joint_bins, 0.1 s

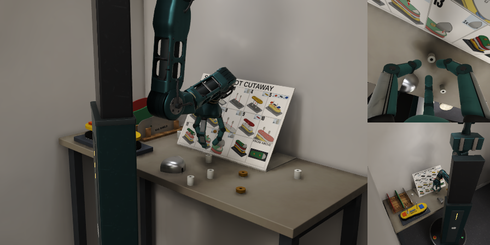R joints -32 -15 120 41 -99 105, 222 175 136, -2 1 -100, 45 -89 -1, 38, tips 0 -27 153, 24 14 153, -23 14 153. Torso joints 776. Base. Camera -245 -1390 662, 23 94 -27, 97 -24 0

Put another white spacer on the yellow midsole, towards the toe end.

129 128 127 128 128 126 64 128 128 128 128 128 128 128 128 128 128 128 128 128
